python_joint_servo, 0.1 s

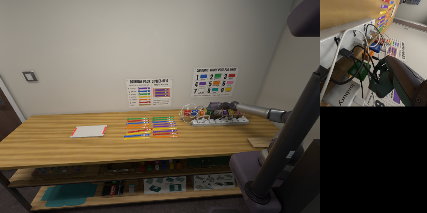R joints 43 94 78 78 118 -13 70, 764 77 119, 90 3 -43, -8 99 -10, 2, tips 17 34 107, 18 58 108, 7 45 63, -10 43 56, -22 42 51. Torso joints 721. Base. Camera -380 531 823, 85 0 -52, 0 -100 0
arm.servo_j([0.752, 1.644, 1.359, 1.364, 2.056, -0.225, 1.216])
arm.gripper.move(0.002)
arm.move_thumb(0.017, 0.034, 0.107)
arm.move_index(0.018, 0.058, 0.108)
arm.move_middle(0.007, 0.045, 0.063)
arm.move_ring(-0.010, 0.043, 0.056)
arm.move_little(-0.022, 0.042, 0.051)
torso.move(0.721)
base.move(0.000, 0.000, 0.000)

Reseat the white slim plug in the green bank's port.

arm.servo_j([0.753, 1.658, 1.356, 1.360, 2.053, -0.225, 1.207])
arm.gripper.move(0.000)
arm.move_thumb(0.020, 0.054, 0.094)
arm.move_index(0.022, 0.040, 0.096)
arm.move_ring(-0.010, 0.044, 0.055)
